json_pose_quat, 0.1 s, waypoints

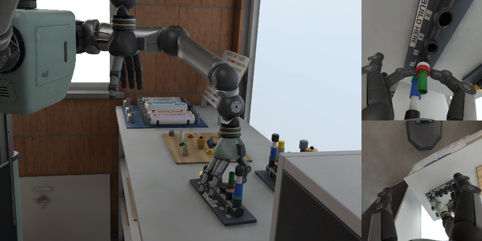R 361 -67 360, 0 0 -100, 0 100 0, 126, tips 0 -75 145, 23 74 147, 0 74 147, -23 74 147. L 651 31 78, 9 -13 -99, 72 69 -3, 26, tips 0 25 129, 23 -84 142, 0 -19 131, -23 -84 142. Base. Camera 711 -1074 573, -18 95 -27, 98 20 4
{"right": {"position": [0.361, -0.067, 0.360], "rotation": [0.001, 0.000, -1.000, 0.001], "gripper": 0.126, "thumb": [0.000, -0.075, 0.145], "index": [0.023, 0.074, 0.147], "middle": [0.000, 0.074, 0.147], "ring": [-0.023, 0.074, 0.147]}, "left": {"position": [0.651, 0.031, 0.078], "rotation": [0.065, 0.391, 0.917, -0.043], "gripper": 0.026, "thumb": [0.000, 0.025, 0.129], "index": [0.023, -0.084, 0.142], "middle": [0.000, -0.019, 0.131], "ring": [-0.023, -0.084, 0.142]}, "base": [0.000, 0.000, 0.000]}

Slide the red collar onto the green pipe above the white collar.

{"right": {"position": [0.361, -0.068, 0.360], "rotation": [0.000, 0.000, -1.000, 0.001]}, "left": {"position": [0.650, 0.031, 0.086], "gripper": 0.031, "thumb": [0.000, 0.028, 0.129], "middle": [0.000, -0.022, 0.131]}}
